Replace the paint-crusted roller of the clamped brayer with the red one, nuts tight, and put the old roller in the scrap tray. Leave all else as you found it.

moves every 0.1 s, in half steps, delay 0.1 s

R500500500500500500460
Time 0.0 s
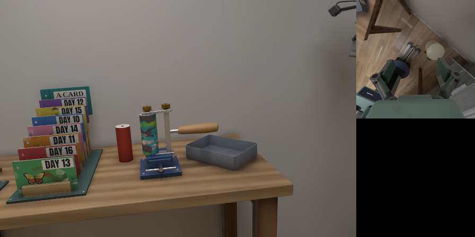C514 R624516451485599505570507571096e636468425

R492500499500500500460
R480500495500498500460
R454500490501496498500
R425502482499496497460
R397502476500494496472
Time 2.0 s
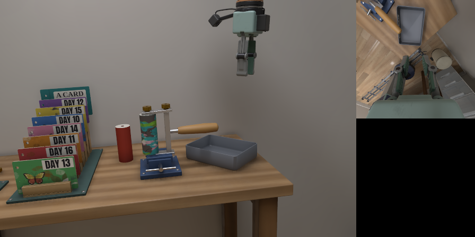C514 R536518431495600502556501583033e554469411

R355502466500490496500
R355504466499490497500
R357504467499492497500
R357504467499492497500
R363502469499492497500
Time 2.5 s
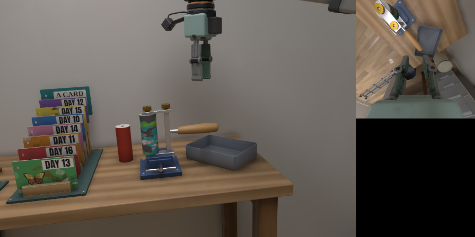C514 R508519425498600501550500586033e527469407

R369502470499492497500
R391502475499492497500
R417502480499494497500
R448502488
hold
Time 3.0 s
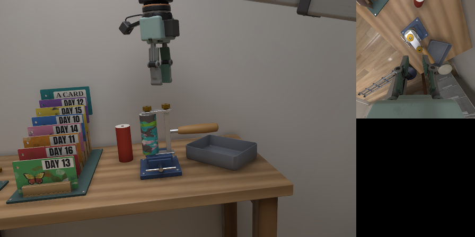C514 R488519420500600500546500589033e506469405

hold
hold
hold
R495508502
R487518505
R474538508
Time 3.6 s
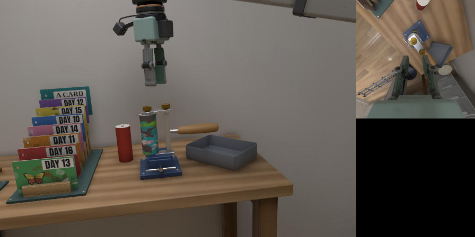C514 R486520420500600500546500589033e505469405

R464556512
R464564512500498500500
R469564510
R480552506
R490538502
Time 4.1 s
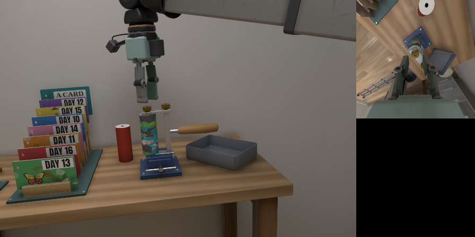C514 R480532422500600500545500589033e499479407

R496522500
R500512500
hold
R500502500
hold
hold
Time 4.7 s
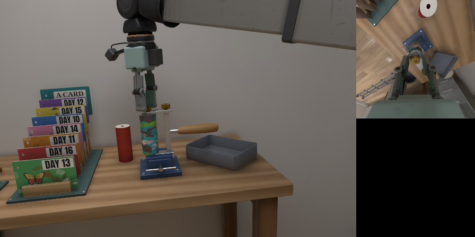C514 R479534422500600500545500589033e499482407

R500500500500500500467
hold
hold
hold
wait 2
R500500500500486500500
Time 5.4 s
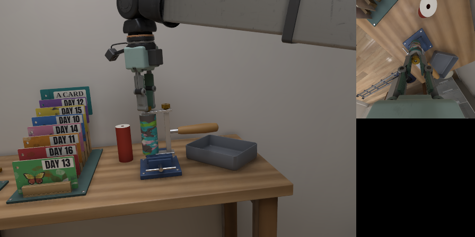C514 R479534422500600500545500589020e499482407

R500500500500462500500
R500500500500426500500
R500500500500392500500
R500500500500368500500
R500500500500354500500
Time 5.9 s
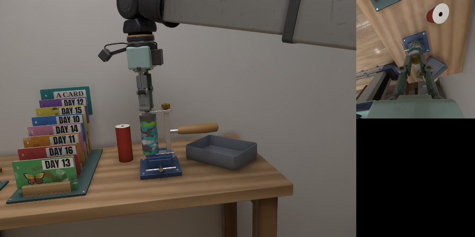C514 R479534422500600500497500600020e499482407

R500500500500348500500
R500500500500346500500
R499500502500346500500
R499500502500346500500
R499500502500346500500
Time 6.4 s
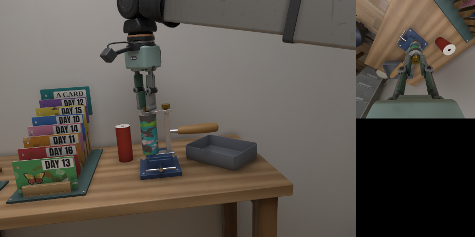C514 R479534422500600500413500549020e499482407

R499500502500346500500
R499500502500346500500
R499500502500346500500
R499500502500346500500
R499500502500346500500
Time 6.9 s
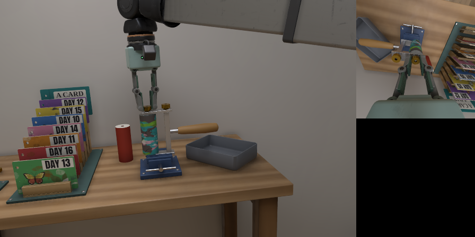C514 R480534422500600500413500450020e499482407

R497500501500346500500
R497500501502346501500
R497500501502346501500
R497500501500344500500
R497500501500344500500
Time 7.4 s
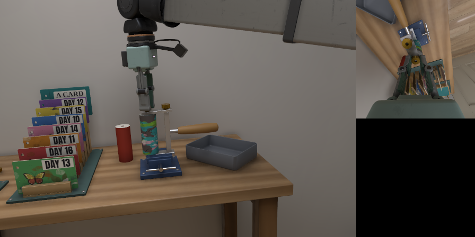C514 R480534422500600500499500400020e499482407

R497500501500346500500
R497500501500346500500
R497500501500346500500
R498500499500346500500
R498500499500346500500
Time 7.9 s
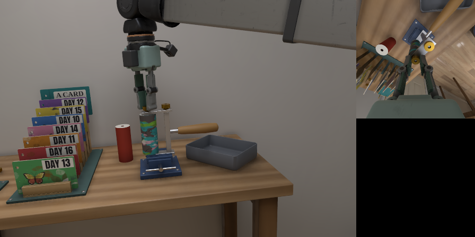C514 R480534422500600500586500449020e499482407

R498500499500346500500
R498500499498344499500
R498500499498356499500
R498500499498376499500
R500500500500408500500
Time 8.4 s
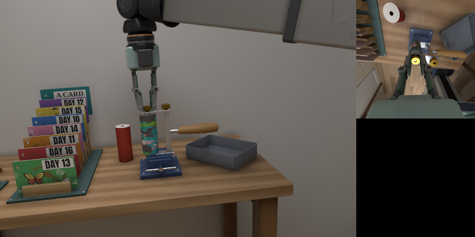C514 R479534422500600500590500544020e498482407

R500500500500444500500
hold
hold
hold
hold
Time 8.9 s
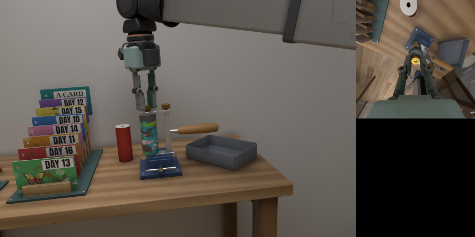C514 R479534422500600500577500564020e498482407

hold
R500500500500500500510
hold
hold
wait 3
R500500500500514500500
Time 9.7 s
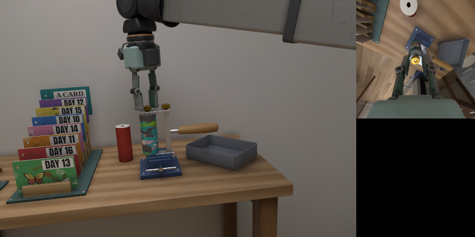C514 R479534422500600500577500564030e498482407

R500500500500540500500
R500500500500574500500
R500500500500608500500
R500500500500632500500
R500500500500646500500
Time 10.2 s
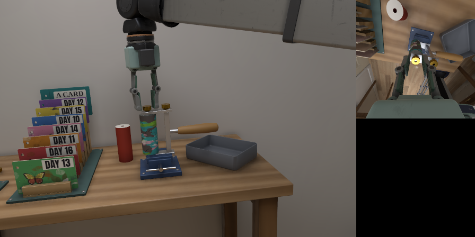C514 R479534422500600500598500520030e498482407

R500500500500650500500
R500502500500652500500
R500502500500654500500
R500502500500654500500
R500500500500654500500
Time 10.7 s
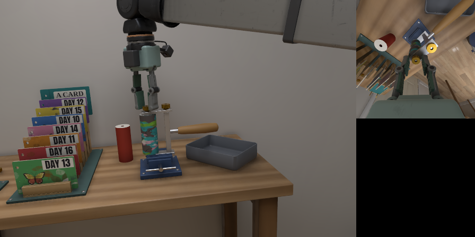C514 R479534422500600500568500426030e498482407

R500500500500654500500
R500500500500654500500
R500500500500654500500
R500500500500654500500
R500500500500654500500
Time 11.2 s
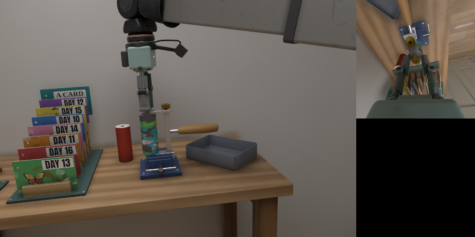C514 R479534422500600500471500404030e499482407

R500500500500654500500
R500500500500654500500
R500500500500654500500
R500502500500654500500
R500502500500656500500
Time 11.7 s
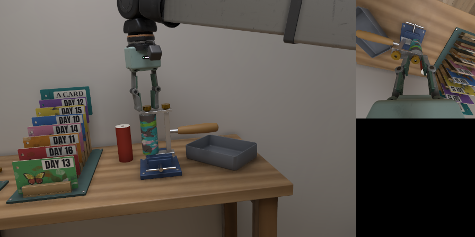C514 R479534422500600500403500477030e499482407

R500502500500656500500
R500500500500654500500
R500500500500654500500
R501500498500654500500
R500500500500654500500
